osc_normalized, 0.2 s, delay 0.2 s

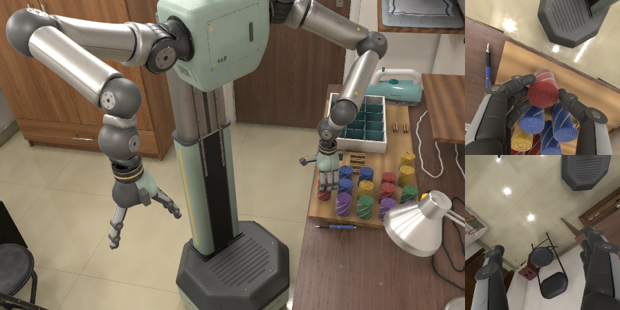R 420 -525 1187, 0 0 -100, 0 100 0, 126, tips 0 -75 145, 23 74 147, 0 74 147, -23 74 147. L 377 167 846, 0 0 -100, -83 56 0, 44, tips 0 32 145, 23 -20 146, 0 -30 146, -23 -20 146. Base. Camera 1081 -757 1880, -63 47 -61, 64 76 -7

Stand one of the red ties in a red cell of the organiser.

[0.000, 0.000, 0.000, 0.000, 0.000, 0.000, -1.00, 0.000, 0.000, 0.000, 0.000, 0.000, 0.000, 0.000, 0.000, 0.000, 0.000, 0.000, 0.000, -0.008, 0.013, 0.167, 0.000, 0.000, 0.000, 0.53, 0.000, 0.000, 0.000, 0.000, 0.006, 0.004, 0.000, 0.000, 0.000, 0.000, 0.000, 0.000, 0.000, 0.000, 0.000]
